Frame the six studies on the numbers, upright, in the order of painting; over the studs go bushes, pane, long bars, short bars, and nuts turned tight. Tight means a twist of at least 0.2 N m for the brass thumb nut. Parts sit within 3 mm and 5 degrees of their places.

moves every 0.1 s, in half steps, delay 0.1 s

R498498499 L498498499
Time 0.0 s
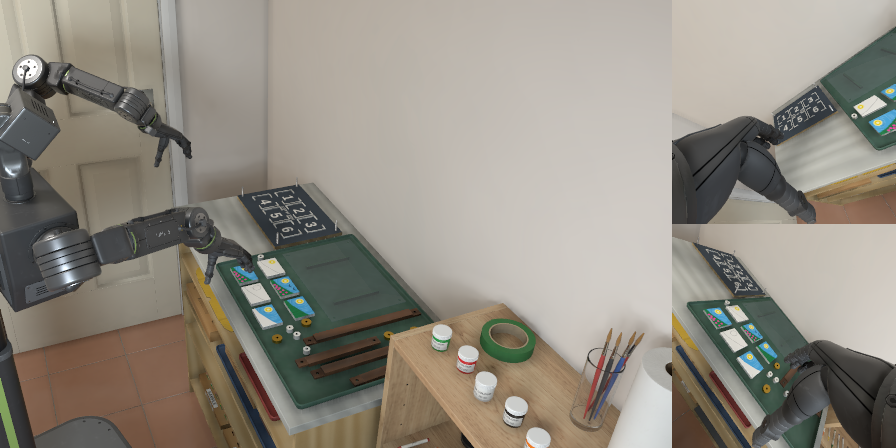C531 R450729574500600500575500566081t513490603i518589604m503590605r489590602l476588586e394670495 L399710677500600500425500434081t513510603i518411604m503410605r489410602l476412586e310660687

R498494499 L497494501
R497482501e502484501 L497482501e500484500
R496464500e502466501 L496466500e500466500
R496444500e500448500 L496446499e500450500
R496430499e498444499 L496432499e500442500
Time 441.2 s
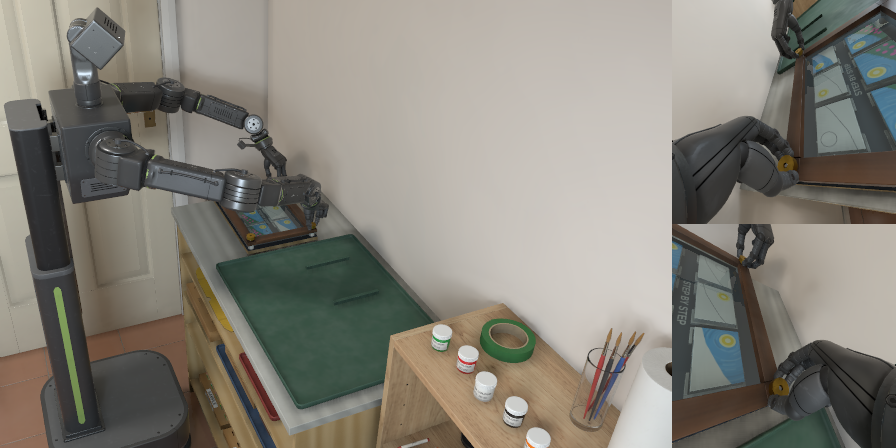C531 R496773703500600500539500592017t513524604i521553605m504554605r492536547l482535543e452700623 L461773772499600500411499545016t510475604i519449604m506445605r492464547l482465543e371703783

R497500497500580500500t503521492i497487495m500490496 Lt500478491m499516493
R499498497500584500500t503523491i497485495m500489495
R499498497501586498500t504526489i497484494m500487494 L497496501500498500500
R499498497501588498500e500510534 Lt503478492
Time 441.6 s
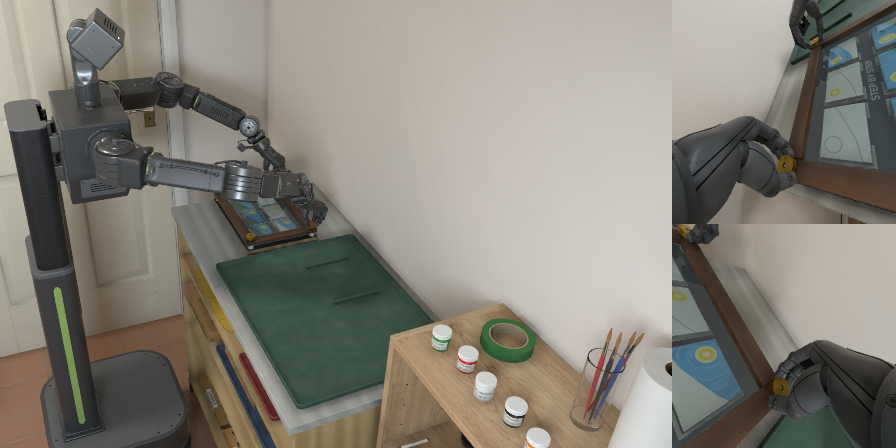C531 R496773703499600499573501568017t512524604i521554605m504554605r492536547l482535543e452697625 L461773772500600500406500535016t509475603i519449604m506444605r492464547l482465543e371701783

R499498497501588498500t504525490i496484494
R499498497501586498500
R499498497501586498500
R500498496500586500500e494514566
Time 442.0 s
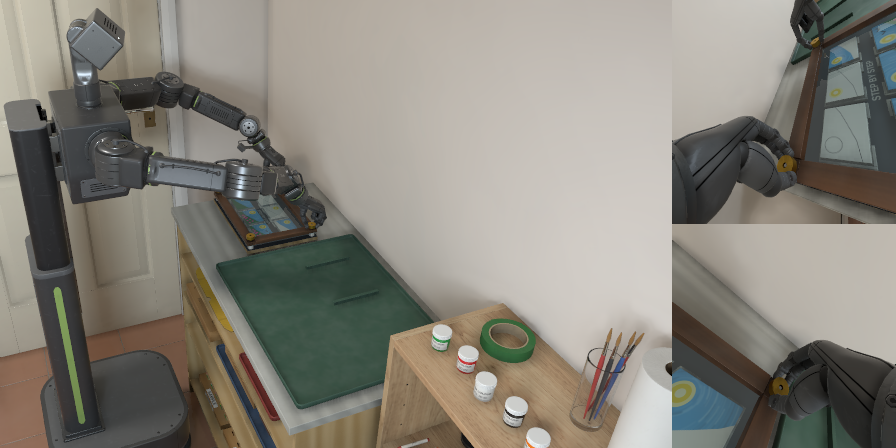C531 R496773703500600500596500528016t511524604i521553605m505553605r492536547l482535543e452699631 L461773772500600500406500535016t509475604i520449604m506444605r492464547l482465543e371701783

R499498497500582500500t506526489m500489495 Lt504478492m499517492
R497498497500560500500
R497498497
Rt509527489
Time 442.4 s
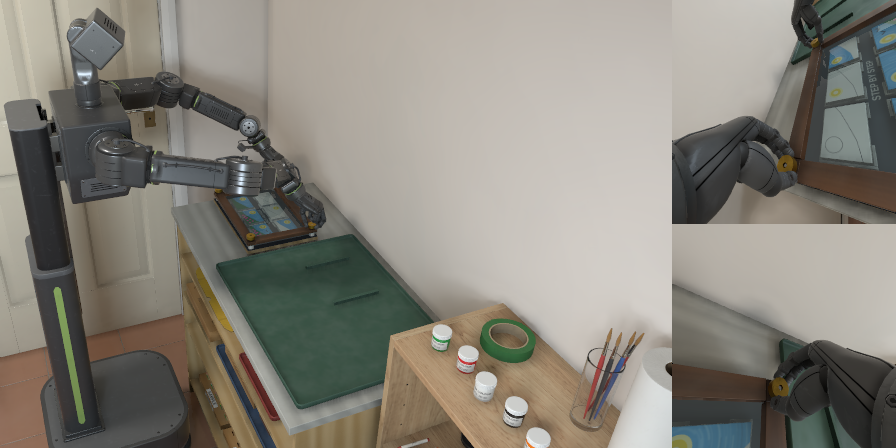C531 R497773703500600500599500488016t509524604i521552605m506553605r492536547l482535543e451700638 L461773772500600500406500535016t510475604i520449604m507444605r492464547l482465543e371701783

R497498497500506500500 Lt504477491
hold
Rt511527489
hold
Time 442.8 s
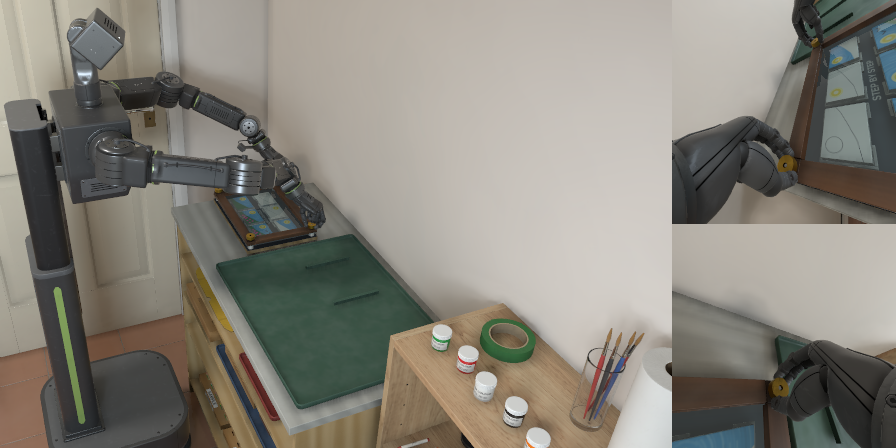C531 R496773703500600500599500484016t509524604i521552605m506553605r492536547l482535543e451700639 L461773772500600500406500535016t510475604i520449604m507444605r492464547l482465543e371701783

R499498497500508500500 Lt505477491
R499498497500526500500e494496532
R497496497500532500500t512527488
R499496497500526500500
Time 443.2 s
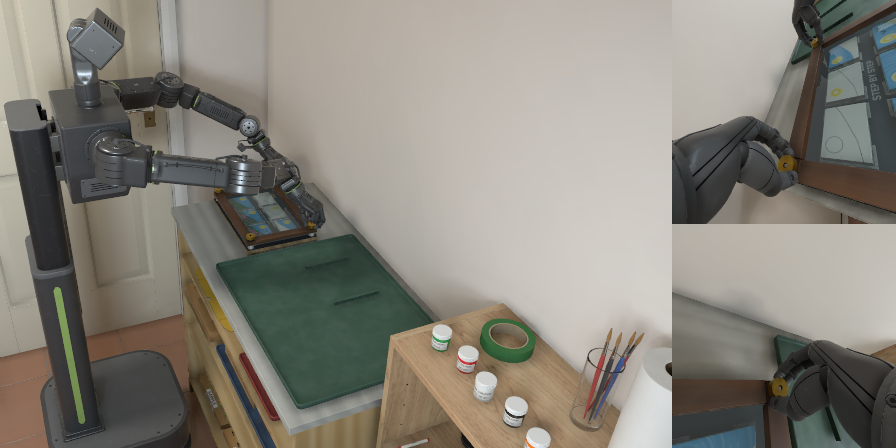C531 R496773703500600500597500477016t510524604i521552605m506553605r492536547l482535543e450700642 L461773772500600500406500535016t511475604i520449604m507445605r492464547l482465543e371701783

hold
Lt506477491m497517492
hold
hold
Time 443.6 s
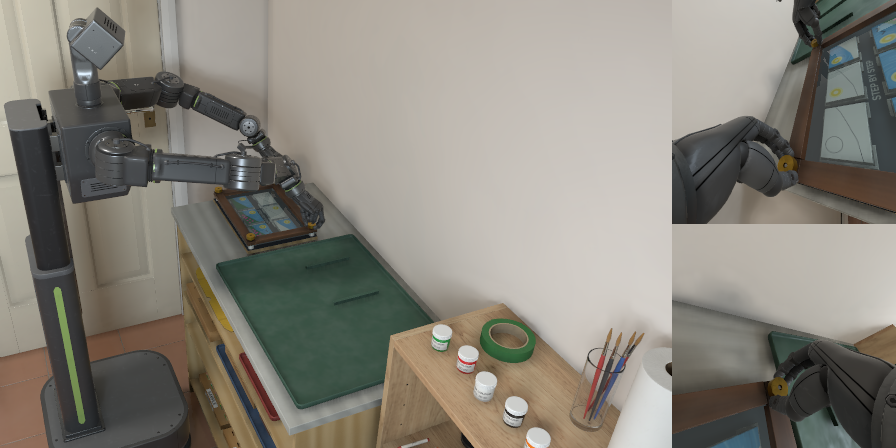C531 R496773703500600500595500469016t511524604i521553605m506553604r492536547l482535543e450700643 L461773772500600500406500535016t511475604i520449604m505445605r492464547l482465543e371701783

R497498497500518500500e495488530
R497496497500532500500e491482546
R497496497500532500500t512528489m499489496
R499496497500522500500
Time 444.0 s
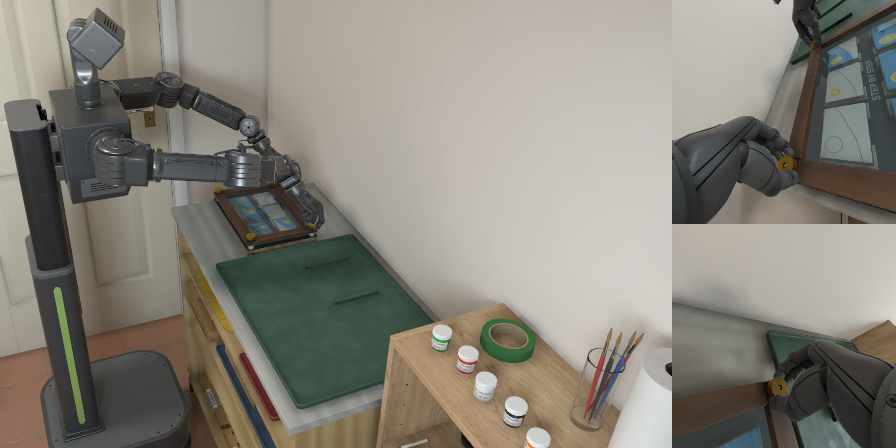C531 R496773703500600500592500460016t511524604i521553605m506553604r492536547l482535543e449698647 L461773772500600500406500535016t511475604i520449604m504445605r492464547l482465543e371701783

hold
hold
hold
hold
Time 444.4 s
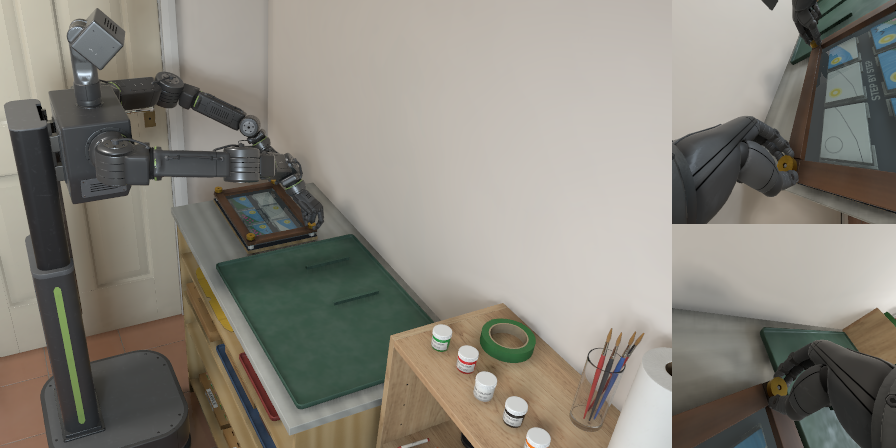C531 R496773703500600500589500454016t511523604i521553605m505552605r492536547l482535543e449697649 L461773772500600500406500535016t511475604i520449604m504445605r492464547l482465543e371701783

R497498497500518500500e493504525
R497498497500532500500e487504544
R497498497500534500500t512528488
hold
Lt507477491m500517491
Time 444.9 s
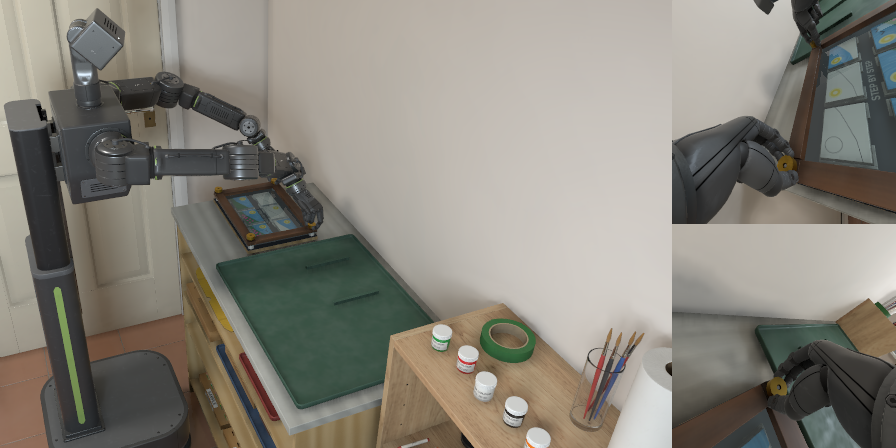C531 R496773703500600500582500443017t512523604i521553605m505552605r492536547l482535543e447697653 L461773772500600500406500535016t511475604i520449604m504445605r492464547l482465543e371701783

hold
hold
Rt509522492i497488496m499493497 Lt505482494i499507498m500513494
Rt503508498i499496499m500498499 Lt502494498i500502499m500505498
Rt500499500i500501500m500501500 Lt500501500i500499500m500499500
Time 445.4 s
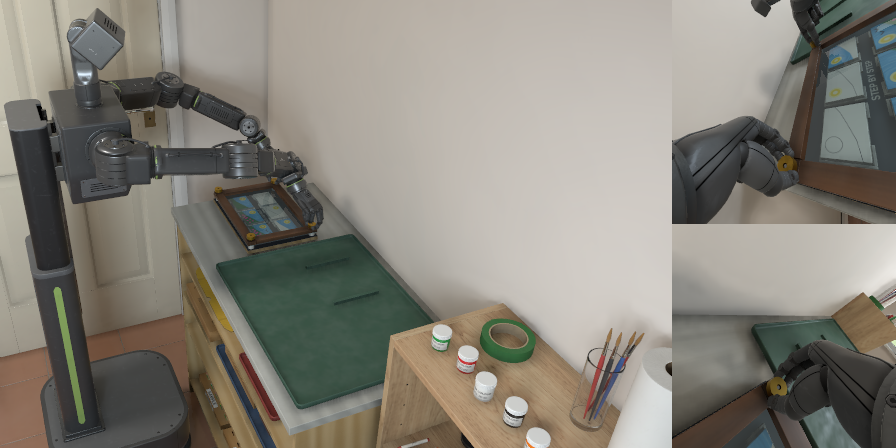C531 R496773703500600500581500441017t512523604i520553605m505552605r492536547l482535543e447697653 L461773772500600500406500535016t511476604i520449605m504445605r492464547l482465543e371701783

R499498497t500499500i500501500 Lt500501500i500499500m500499500
Rt501499500i500502500m500502500 Lt500502500i500498500m500499500
Rt501499500i500502500m500503500 Lt500502500i500498500m500498500
Rt501496500i500505500m500506500r500499501l500499501 Lt500505500i500494500m500496500r500501501l500500501
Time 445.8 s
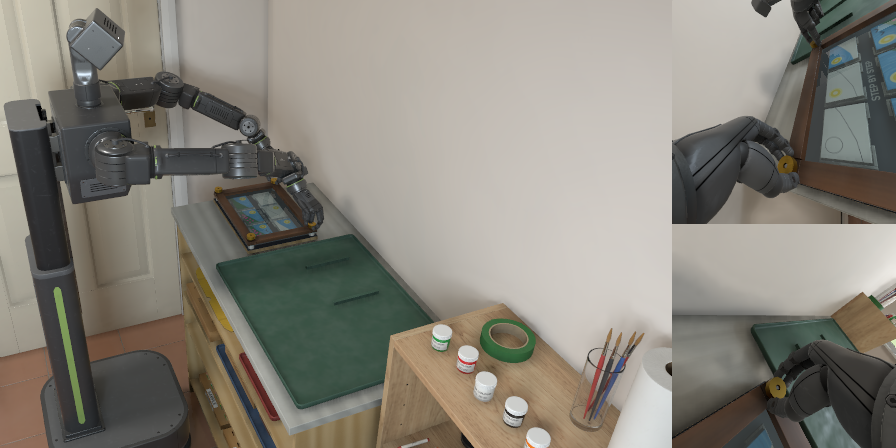C531 R496773703500600500580500441022t512520605i521555605m505554605r492536547l482535543e447697654 L461772772500600500406500535021t511478604i520447605m504442605r492464547l482465543e371701783

Rt501495500i500505500m500506500 Lt501504500m500495500r500502503l501502502
Rt501497500m500505500r500498505l500498504 Li500495500m501498500r500501505l500502504
Rt500499500i499502500r500499503 Ll500501503
R497494497t500501500r500499506 L497494497r500500502l500500502
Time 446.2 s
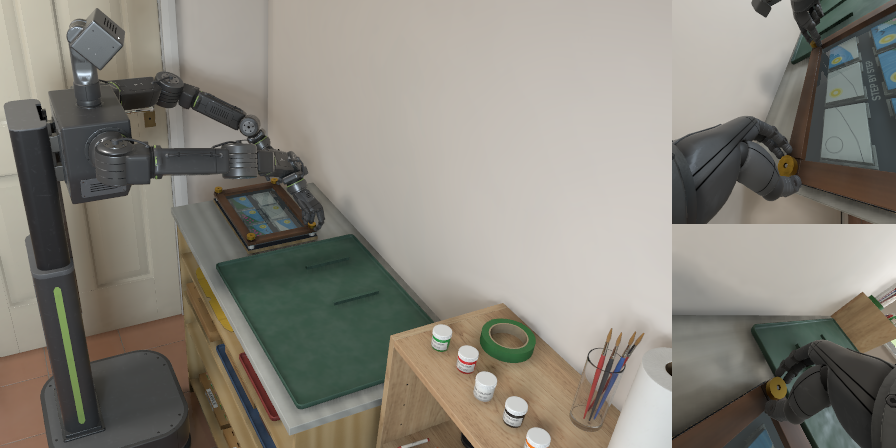C531 R496773703500600500580500441031t513516605i520560605m505560605r492534551l482533546e447697654 L461772772500600500406500535030t512482604i520440605m505439605r492466551l482467546e371701783

R497476497500498500500l501500504 L497478497500498500500i500499501r500500502l500500501
R497458497500494500500r500500504e505464498 L491460495500494500500t501500501l500500501
R490448494500478500500t500501500r500500502l501500502e512442481 L473448486500480500500l500500501
R482452491500460500500l500500501 L448452474502464501500r500500502l500500501
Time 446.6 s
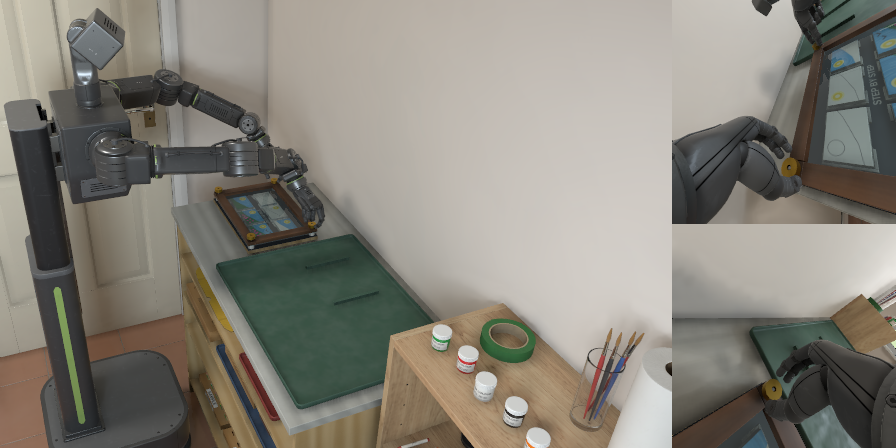C531 R496768703500600500582500443031t513517605i520561605m505561605r492534555l482533550e448693652 L460768772500600500405500532030t513482605i520439606m505439605r492466553l482467547e369697785

R473466486500444500500 L423468462499448502500r500501502l501500503e454424530
R470482484500434500500 L406484453499438502500e440468535
R469494481500428500500 L400492449497430501500l500500501
R464498482499414502500 L386496441498418499500
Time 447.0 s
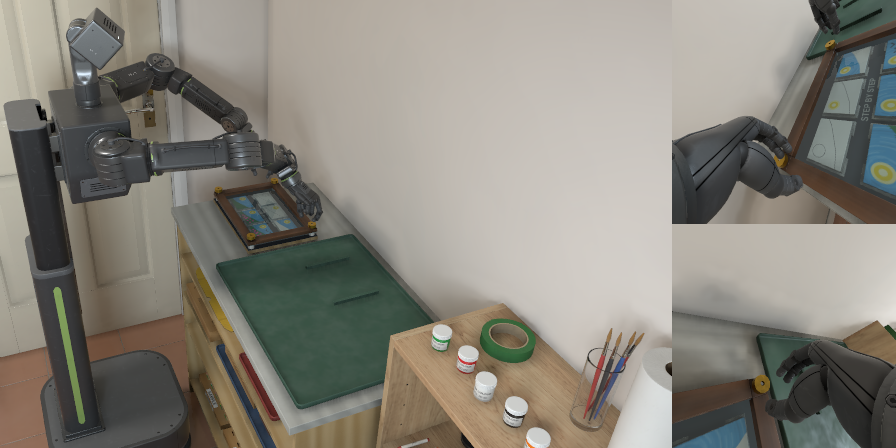C531 R492764701501600500596499473030t513518605i520561605m505561605r492534555l482533550e451685642 L447765765498600500400498503030t513482605i520439606m505439605r492467555l482467550e360689790

R457498479499400502500 L371496435501402498500e449532521
R451498477501386503500e507500381 L361496432501394496500e473532509
R448498474502380501500e502508377 L363494432501396496500e500522500
R448498474502378501500e495518380 L390498445501416496500e526502488
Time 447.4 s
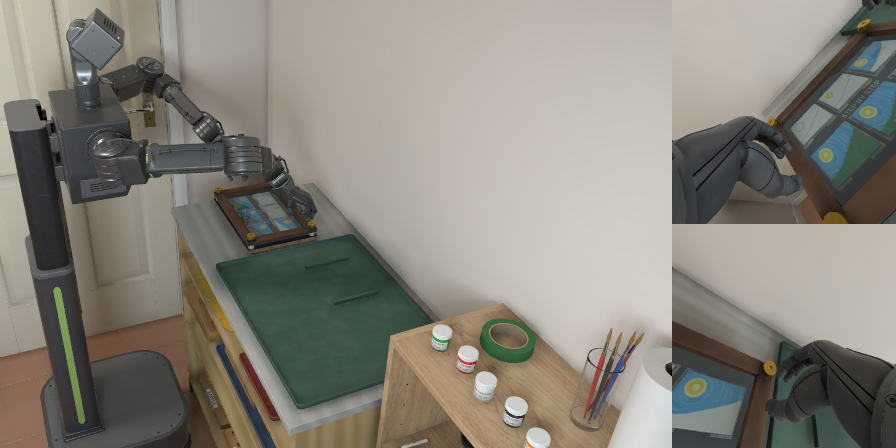C531 R485764698500600499596501530030t513518605i520561605m505561605r492534555l482533550e452683625 L427764755500600499412499452030t513482605i520439606m505439605r492467555l482467550e354694793

R450498474502378501500e490510398 L424502462503442499500e537486486
R450500474502378501500e487508416 L458504482502468501500e533478487
R452500475502380501500e488506436
R453498478502384501500e490510453
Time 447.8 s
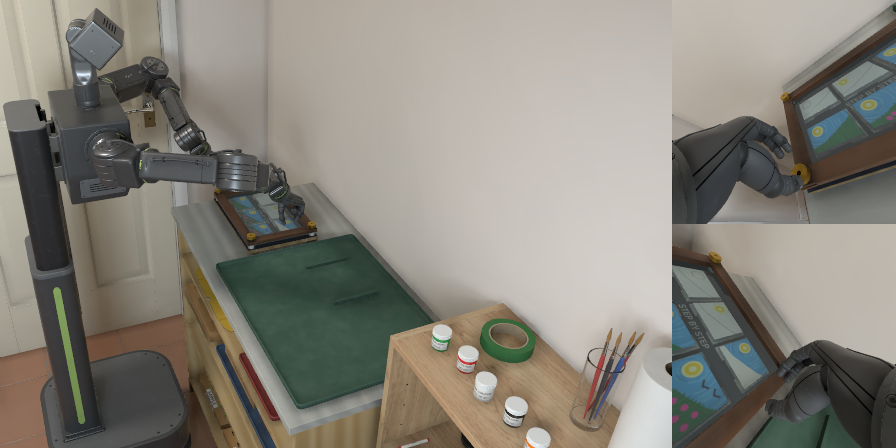C531 R477765694499600498557502582030t513518605i520561605m505561605r492534555l482533550e451684610 L417765750501600500427501432030t513482605i520439606m505439605r492467555l482467550e358691791

R458496480503392499500e490530458
R458496480504392500500e492548465
R456496481504388501500
R450496479503382503500 L498500499
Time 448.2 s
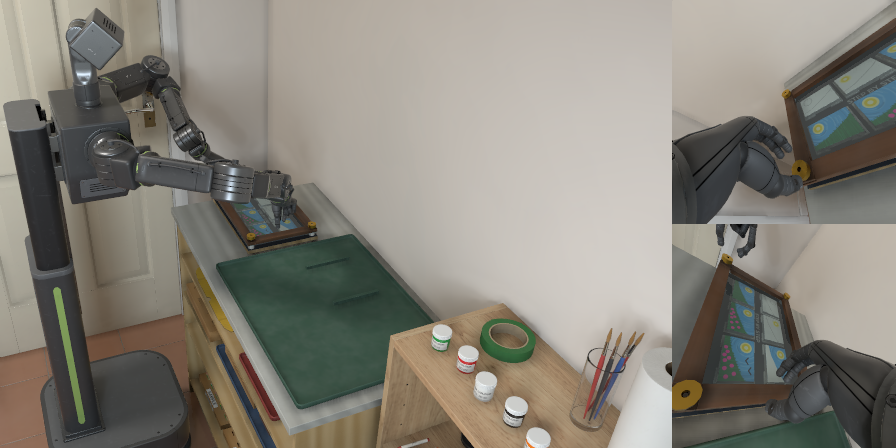C531 R471765690501600498501502600030t513518605i520561605m505561605r492534555l482533550e449690604 L417765750500600500427500431030t513482605i520439606m505439605r492467555l482467550e358691791

R448496480503378503500
R446496479503376503500e507538533
R446496479503374503500e511520549
R447498477500374504500e513506561
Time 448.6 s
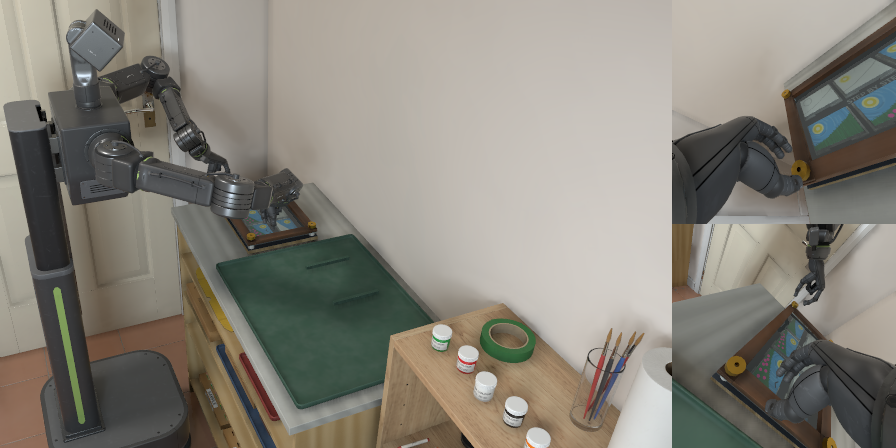C531 R464765687502600499446501584030t513518605i520561605m505561605r492534555l482533550e449696605 L417765750500600500427500431030t513482605i520439606m505439605r492467555l482467550e358691791

R447498477500376504500e515500572
R448498478499378504500e515482579
R450498479499384502500e513462578
R458500482499400502500e511456577
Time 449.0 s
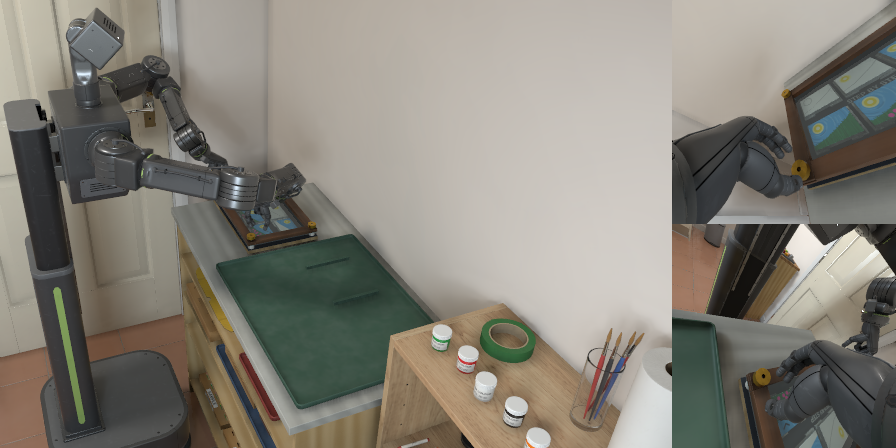C531 R456764684501600501405500533030t513518605i520561605m505561605r492534555l482533550e451696614 L417765750500600500427500431030t513482605i520439606m505439605r492467555l482467550e359691791

R469502486497426501500e506464558
R480502490497454501500e504478545
R490502494497476501500e501488524
hold
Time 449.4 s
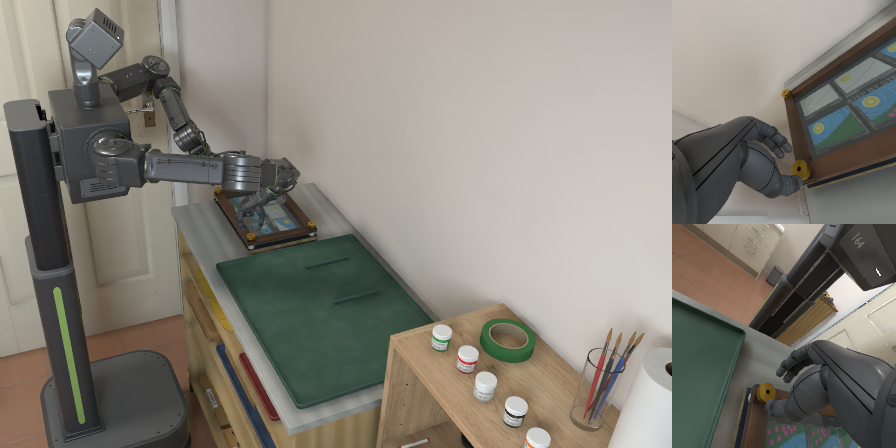C531 R452765682500600500400500492030t513518605i520561605m505561605r492534555l482533550e453689624 L417765751500600500427500431030t513482605i520439606m505439605r492467555l482467550e359691791

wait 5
L498500499
hold
hold
R498506499 L500506500
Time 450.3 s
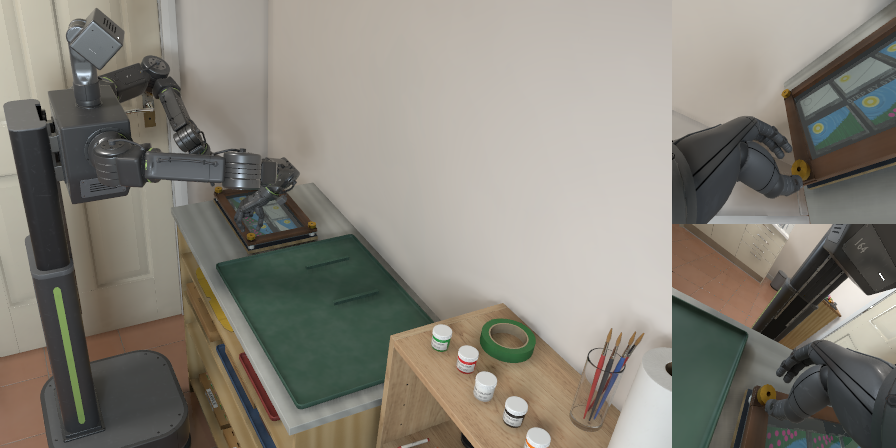C531 R451765681500600500400500490030t513518605i520561605m505561605r492534555l482533550e453689624 L417765751500600500427500431030t513482605i520439606m505439605r492467555l482467550e358691791

R501512498e502498511 L500514500e513496494
R501524498e500498517 L501524498e521494491
R501530498e499502519 L500530500e518498492
R499530497 L498530499e516506491
